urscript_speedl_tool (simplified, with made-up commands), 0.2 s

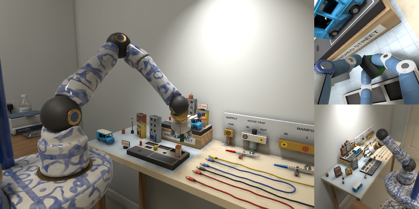R 124 320 896, 16 71 69, -13 71 -69, 20, tips 0 -17 147, 16 9 147, -16 9 147. Base. Camera 1206, 0 19 98, 100 -1 0

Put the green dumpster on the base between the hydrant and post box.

speedl(in_tool([-0.085, 0.001, -0.062, 0.06, -0.44, -0.52]), a=5)
rq_move(245)
set_thumb([0.000, 0.000, 0.000])
set_index([0.000, 0.000, 0.000])
set_middle([0.000, 0.000, 0.000])
set_base([0.000, 0.000, 0.00])
